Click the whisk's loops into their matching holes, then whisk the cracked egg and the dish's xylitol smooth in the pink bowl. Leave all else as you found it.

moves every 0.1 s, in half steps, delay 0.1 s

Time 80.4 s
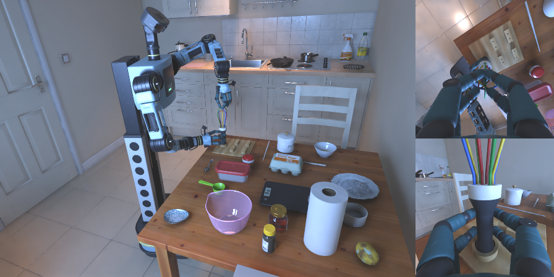C527 R512681603596500527527500404021t519482630i519519630m481519630r481482630e435646525 L516633606500600500561500421000t519505631i519493631m481488629r481508630e500556678

Lt500497499i500504498m500502499r500497499
Lt500497499
Li500503498
hold
Lt500498499
L498498499
L498496499
L498492499
L497490500
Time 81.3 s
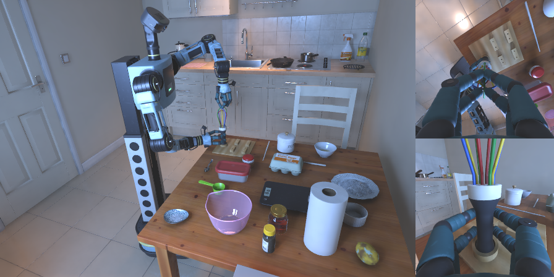C527 R512681603596500527527499404021t519482630i519519630m481519630r481481630e435646525 L516632606500600500561500421000t519505631i519492631m481489629r481508630e500556678

hold
L497494500
hold
hold
hold
L498490499t500499500i500502499m500499501r500500501
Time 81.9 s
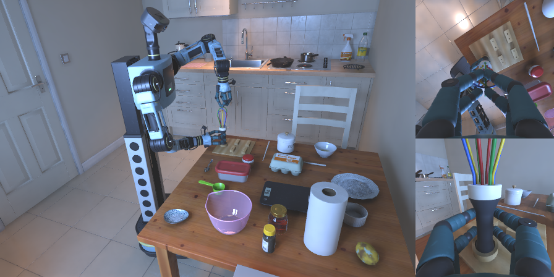C527 R512681603596500527527500404021t519482630i519519630m481519630r481481630e435646525 L516632606500600500561500421000t519505631i519492631m481489629r481507629e500555678

L498478499t500516505i500487504m500485505r500515505
L499458502t500544505i500459505m500461506r500542506
L498442509t500556500i500445500m500450501r500555501
L502438532t500545495i500454496m500458497r500545497
L505444558
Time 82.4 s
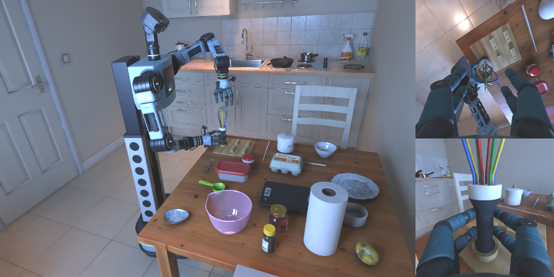C527 R512681603596500527527500404021t519482630i519519630m481519630r481481630e435646525 L516624608501600500561500421097t519558634i519445634m481445634r481555634e498553680

L510458590t500508497i500489497
L511470614m500496499e442508589
R500494500 L514478627r500502499e434518596
R498486499 L512482625
R498470499 L510486606
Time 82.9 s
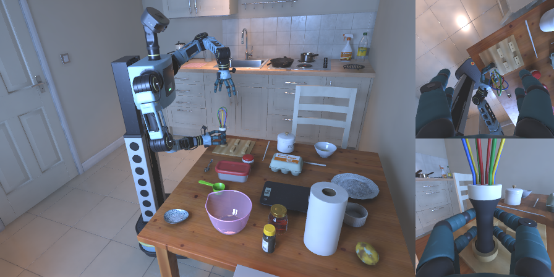C527 R512681603596500527527500404021t519482630i519519630m481519630r481481630e435645525 L519617628501600499561499421112t519566631i519434631m481434631r481566631e487555697

R497452498 L506490579
R493430497 L502494545
R487412494 L500498523
R481392492e477496461
R475376490e477494461
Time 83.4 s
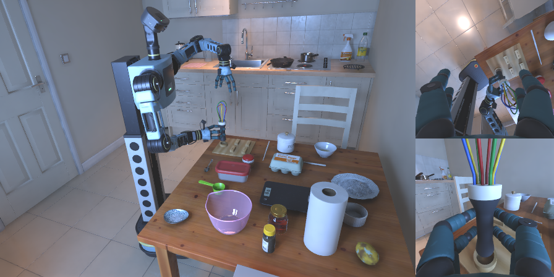C527 R511668603596501527527500404021t519482630i519519630m481519630r481481630e431645520 L520616639500600500561499421112t519566631i519434631m481434631r481566631e481558704

R474370484e478492460
R476372476
R487394449500498497500 L497498498
R501418422500494497500
R515444392500492497500
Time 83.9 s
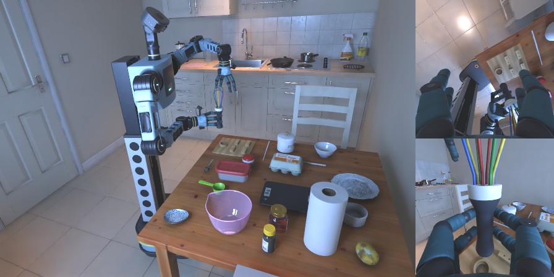C527 R508645595596501529529499404021t519482630i519519630m481519630r481482630e427642509 L520616639500600500561500421112t519566631i519434631m481434631r481566631e481559704

R524460373501490498500
R529470362501490498500
R530474357501490498500e499396373
R531476356501492498500e497384382
R532478357501492498500
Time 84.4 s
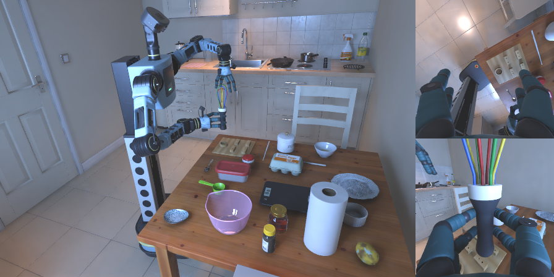C527 R513640571593500535535500407021t519482629i519519630m481519630r481482630e427625485 L520616638500600500561500421112t519566631i519434631m481434631r481566631e481559704

R532478357501490498500
R534478355500490497500
R534478355498490499500
R532478357498490499500
R532478357500490500500t500529485i500456469m500457470
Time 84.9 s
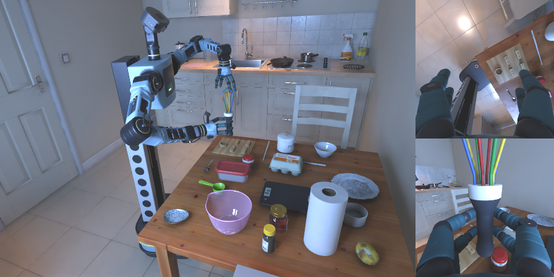C527 R520636543591500542542500409021t519482629i519519630m481519630r481482630e424600470 L520616638500600500561500421112t519566631i519434631m481434631r481566631e481559704

R532478357500490500500
R531478356502492501500
R531478356500492500500
R531478356500490500500
R532478357500490500500
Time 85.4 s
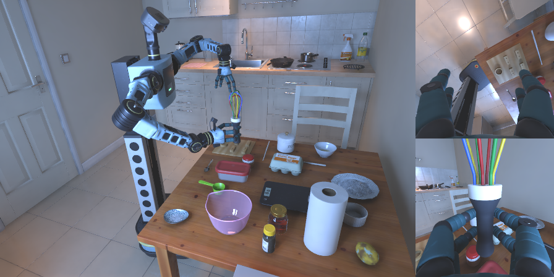C527 R527632512587500549549499413021t519482629i519519630m481519630r481482630e422584467 L520616638500600500561500421112t519566631i519434631m481434631r481566631e481559704

R532480361502490501500
R528482369500492503500
R523484391500494503500
R517488418499496502500
R510492452500498500500
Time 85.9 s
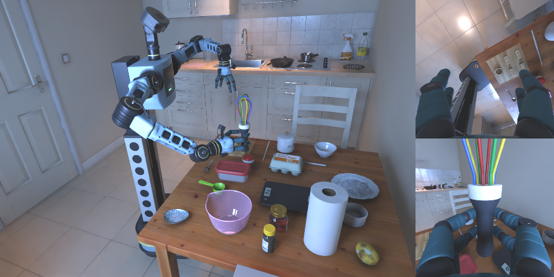C527 R531629491584500554554500416021t519482629i519519630m481519630r481482630e423584467 L520616638500600500561500421112t519566631i519434631m481434631r481566631e481559704

hold
hold
R497498500500500500500
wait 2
B500500499
B500499492
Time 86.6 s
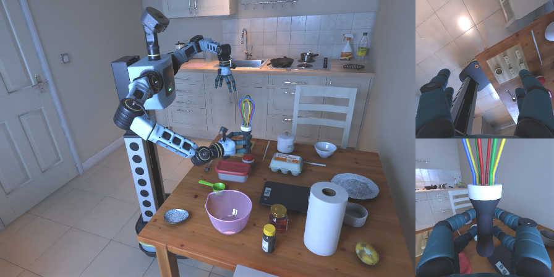C527 R532629488584500554554500416021t519482629i519519630m481519630r481482630e423585467 L520616638500600500561500421112t519566631i519434631m481434631r481566631e481559704

B501496479
B502494463
B502491449
B503489438
B503488430
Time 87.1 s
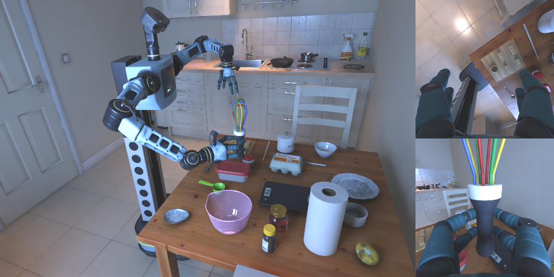C527 R516629469591500541541500409021t519482629i519519630m481519630r481482630e405585463 L526616619500600500549500413112t519566631i519434631m481434631r481566631e496559690

R497498500 B503488426
B502487425
B503488429
B503489436
B502491446
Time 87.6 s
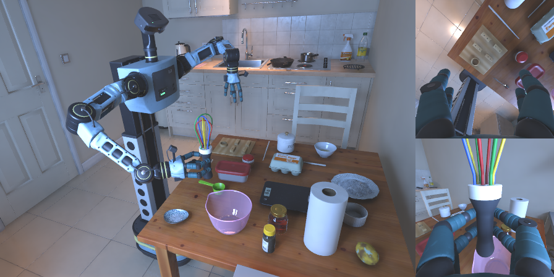C527 R483629442598500519519500402021t519482629i519519630m481519630r481482630e372585464 L528616587501600500528500404112t519566631i519434631m481434631r481566631e518558660

B501493459
B501496474
B502498488
B507500491
B517502485
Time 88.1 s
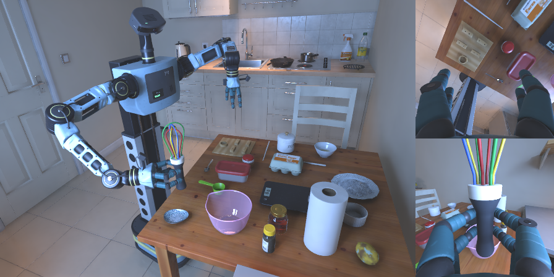C527 R467628433600500508508500400021t519482629i519519630m481519630r481482630e361585466 L527616571501600500517500401112t519566631i519434631m481434631r481566631e524559648

B529503473
B540504464
B548504456
B552504451
B554504449
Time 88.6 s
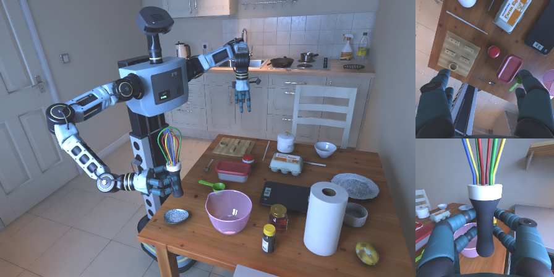C527 R464629416600500494494500400021t519482629i519519630m481519630r481482630e363585463 L543617545500600500503500400112t519566631i519434631m481434631r481566631e549558621

B553505450
B549504454
B542504460
B533503469
Ri501456468m501456469 B522502479
